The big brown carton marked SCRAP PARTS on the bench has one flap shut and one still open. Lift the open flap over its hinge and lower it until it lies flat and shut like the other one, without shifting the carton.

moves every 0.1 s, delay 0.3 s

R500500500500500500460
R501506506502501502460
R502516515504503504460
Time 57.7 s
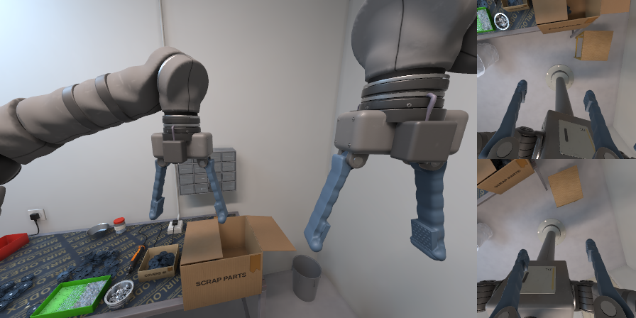C512 R542541291500600500600500490124e612505255 L475548319500600500600500490124e399514304

R503529527507506507500
R504541537509508511460
R505548543511510513465
R506551546512510514500
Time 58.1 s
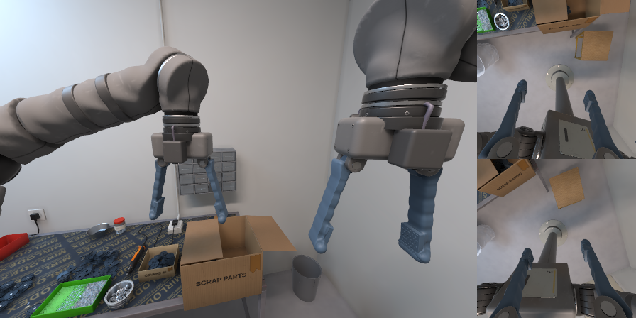C512 R543545295497600504599504487084e615509257 L475548320500600500600500490124e399514304

R506551547512510515500
R505551547512510515500
R505552548512510516500
R506552548512510515500
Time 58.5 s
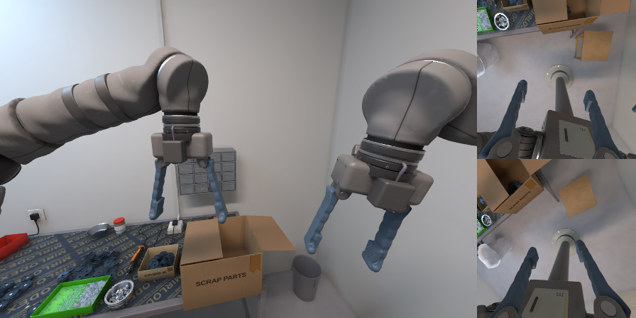C512 R545561309483597517595520478073e625525261 L475548319500600500600500491124e399514304

R506552548512510516500
R506551548512510516500
R506551547512510516500
R507551547512510516500
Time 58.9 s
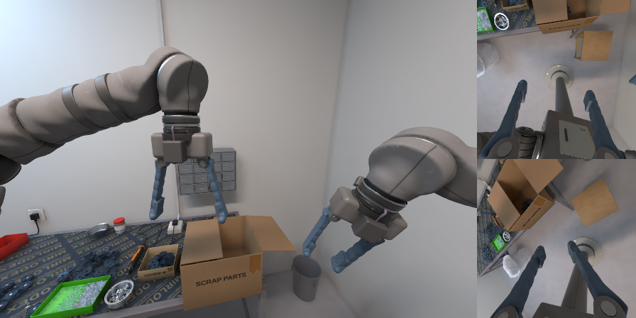C512 R547578325470590532587540472049e633544261 L475548320500600500600500491124e399514304

R507551547512509516500
R507551548512509516500
R507551548512509516500
R507552548512509516500
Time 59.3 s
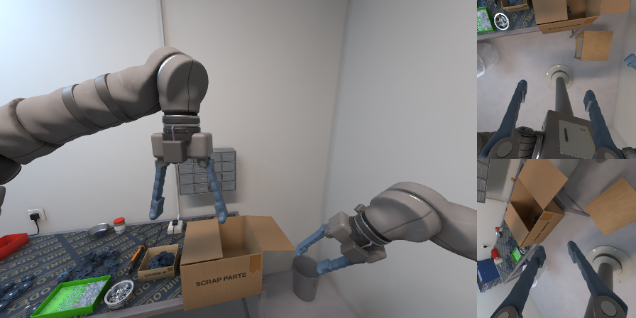C512 R549595341459578547575558469049e638562258 L475548319500600500600500491124e399514304

R507552548511509516500
R508552548511508516500
R507551548512508517500
R508552547512507517500
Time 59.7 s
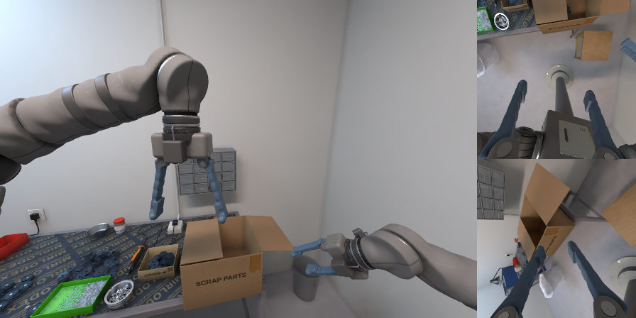C512 R551611356451563560560574471049e639579256 L475548319500600500600500491124e399514304

R508548544511507516500
R507541538510506514500
R506529528507505510500
R504517516
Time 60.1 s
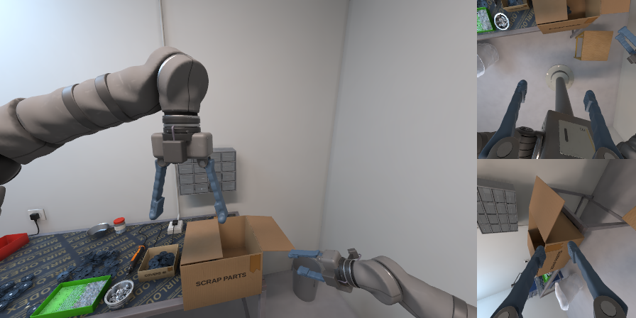C512 R553628371445546570543587477049e634596256 L475548320500600500600500491124e399514304

R502507508
hold
hold
hold
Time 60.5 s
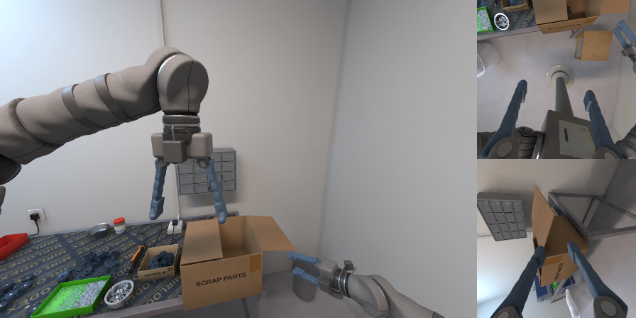C512 R554635378445536575534592480049e631603257 L475548319500600500600500491124e399514304

R497501510
R494502522
R491502536
R490501544
R491500544
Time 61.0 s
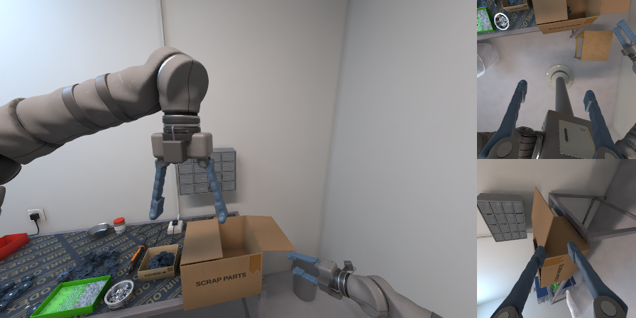C512 R554636380445536575534592480049e629603259 L475548319500600500600500491124e399514304

R492500540500500499500
R496493531502499496500
R498485521503499492500
R500473510505498486500
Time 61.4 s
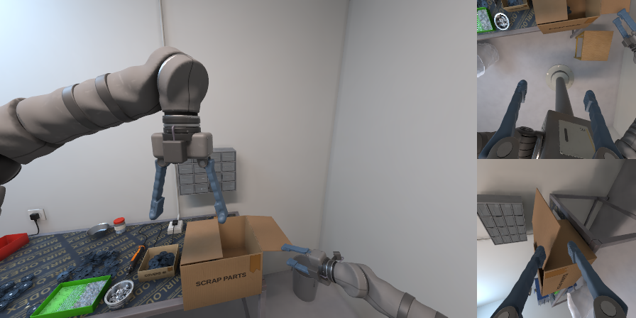C512 R551636393445536575534592481049e621603270 L475548320500600500600500491124e399514304

R500464502506497482500
R496458497506495479500
R490455495506494478500
R482456493506493477500
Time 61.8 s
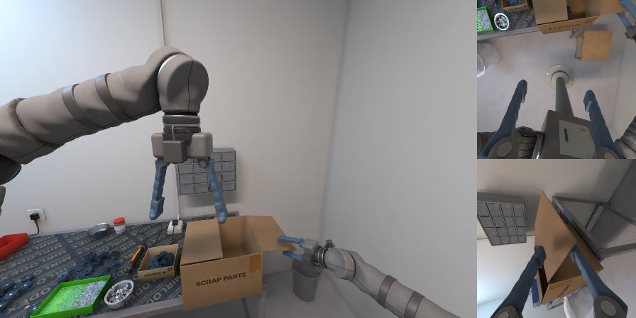C512 R550631400447539575543589485050e619596275 L475548319500600500600500491124e399514304

R474458492506492477500
R467462491506491477500
R461466490506490478500
R456473489506490478500
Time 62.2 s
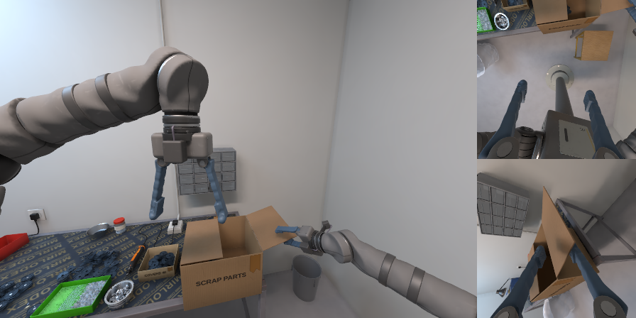C512 R546616398452546575565576494050e621583278 L475548319500600500600500491124e399514304

R453480488506489479500
R453488489506488479500
R455495490507488479500
R458502491507487480500
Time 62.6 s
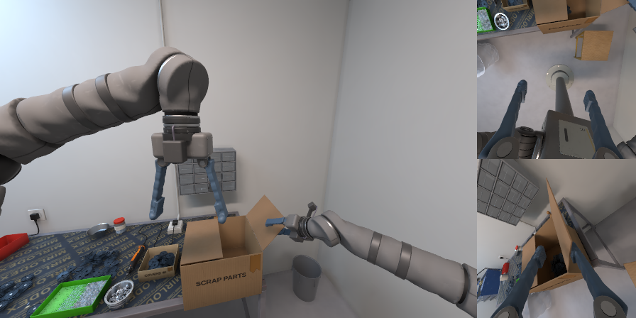C512 R534606395457552573582557507050e615571285 L475548319500600500600500491124e399514304

R462506492507487480500
R466509493508487480500
R470511494508487480500
R474513496508487481500
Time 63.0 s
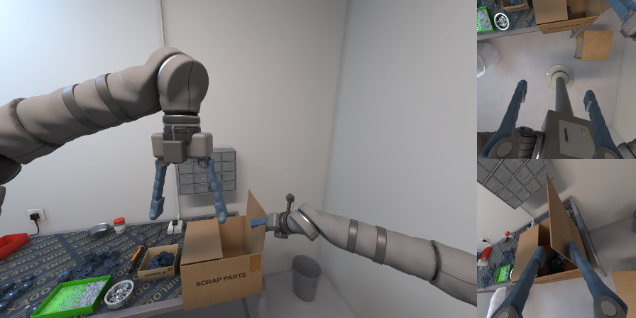C512 R519604392460557572591536523049e607564290 L475548319500600500600500491124e399514304

R477514497508487481500
R480514498508487481500
R482515498508487480500
R484516498508487480500
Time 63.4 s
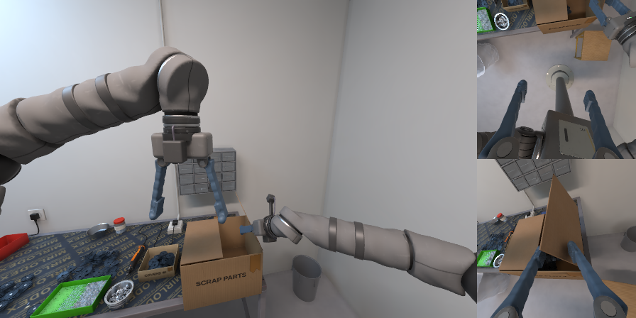C512 R509608390462559571591512538049e600560294 L475548319500600500600500491124e399514304

R485516499508487481500
R487516499508487481500
R488516500508487481500
R489516500508487480500
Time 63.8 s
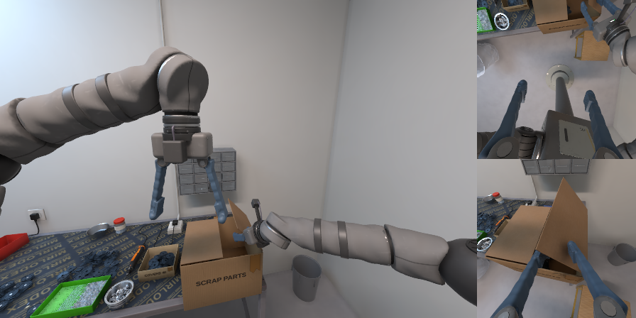C512 R503613389465561571585488552049e593556297 L475548320500600500600500491124e399514304

R490517499507487481500e478485505
R494514495506489484500e483483502
R498510490504492489500e489482500
R501507485502495493500
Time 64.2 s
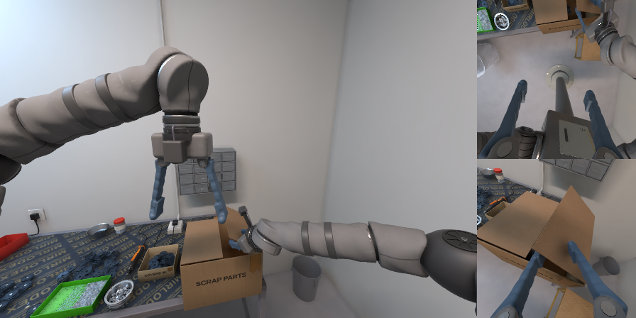C512 R499618389468562572571466561049e586553299 L475548319500600500600500491124e399514304

R503506481
R504507480
R504508481
R502507487
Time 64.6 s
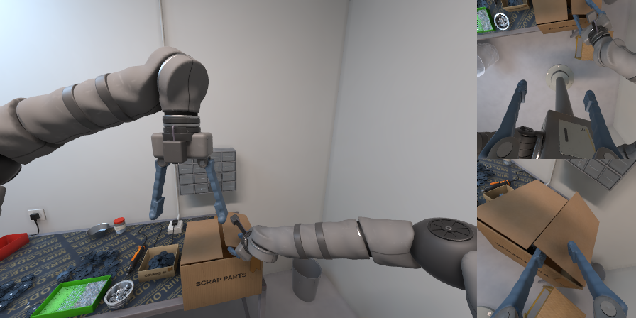C512 R498621386469562572560455566049e584548298 L475548319500600500600500491124e399514304

R501504493
hold
hold
hold
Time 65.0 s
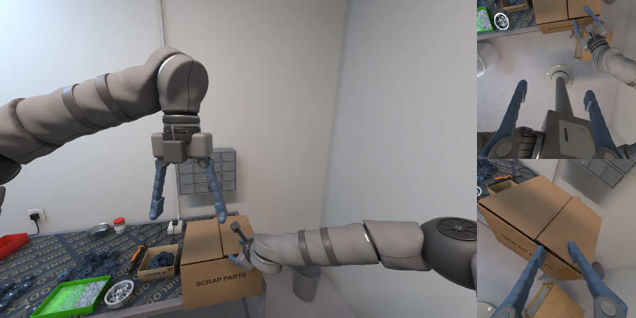C512 R499624381469563572560454566049e587549298 L475548320500600500600500491124e399514304

R502497489500500500540
R505492478500500500540
R508483464500500500540
R510476457500500500540
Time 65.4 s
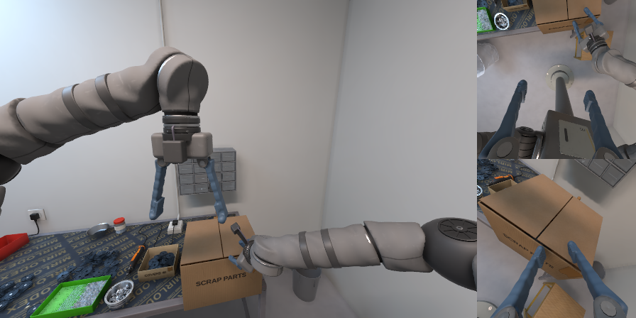C512 R499624380469563571560454566049e587548298 L475548320500600500600500491124e399514304

R510469453500500500540
R510465454500500500536
R508467459
R506472467
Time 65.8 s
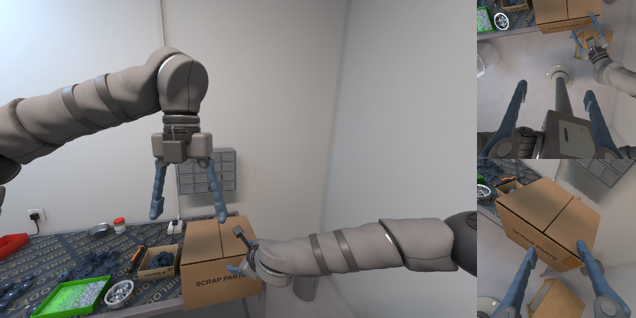C512 R502617367469562572560454566089e593542293 L475548319500600500600500491124e399514304

R504481479
hold
hold
hold
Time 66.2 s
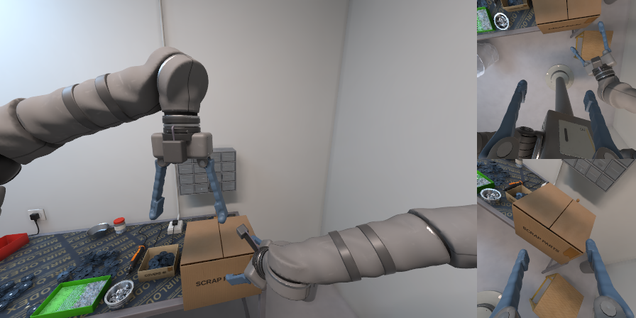C512 R504607355469562572560454566124e598533288 L475548320500600500600500491124e399514304

hold
hold
hold
hold
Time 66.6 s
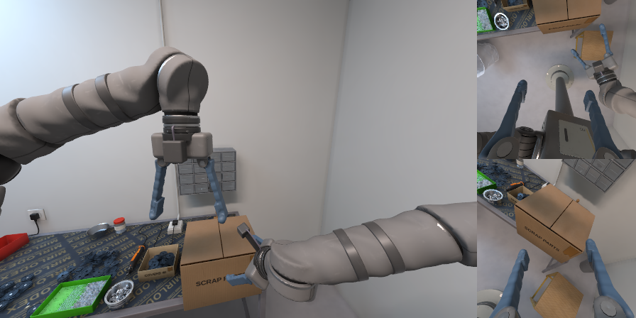C512 R505606354469562572560454566124e598532287 L475548319500600500600500491124e399514304

hold
hold
hold
hold
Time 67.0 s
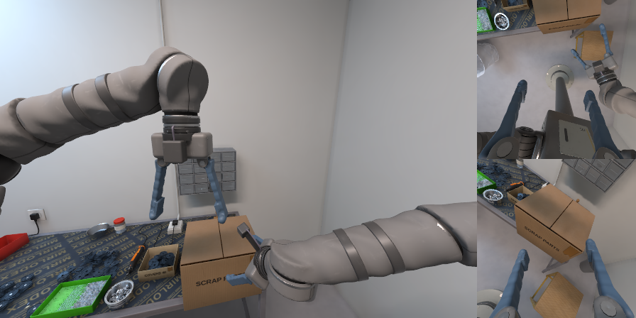C512 R505606354469562572560454566124e598532287 L475548319500600500600500491124e399514304

hold
hold
hold
hold
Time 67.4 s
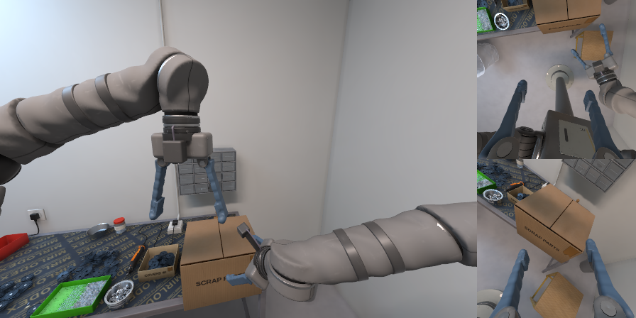C512 R505606354469562572560454566124e598532287 L475548319500600500600500491124e399514304

done
